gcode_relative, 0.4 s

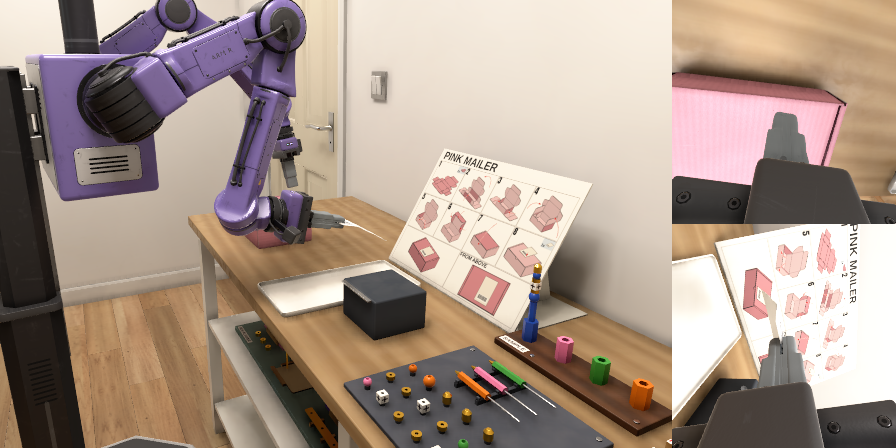R 444 -286 156, 97 -11 -23, 22 -2 97, 0. L 559 123 142, 12 -18 -98, -12 -98 17, 0. Base. Camera -115 -1160 474, 51 80 -30, 84 -54 0

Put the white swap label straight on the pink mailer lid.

T1 G91 G1 X-2.7 Y57.3 Z1.5 A0.2 B0.4 C0.3 S0.0
